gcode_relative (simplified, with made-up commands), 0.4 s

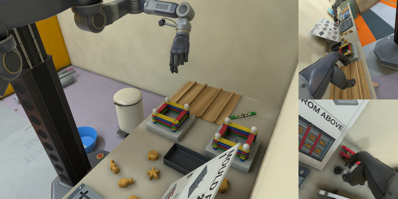R 502 -668 813, -1 0 -100, 96 -28 -1, 26, tips 15 26 125, 23 67 126, 6 67 125, -10 40 66, -22 39 59. L 420 321 941, 0 0 -100, -12 99 0, 53, tips 15 -13 124, 24 -81 126, 6 -80 125, -10 -41 66, -21 -39 59. Base. Camera 715 -511 1397, -39 72 -58, 90 43 -7

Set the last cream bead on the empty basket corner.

T1 G91 G1 X1.2 Y-1.0 Z-14.2 A-0.1 B-0.1 C-0.2 S25.9
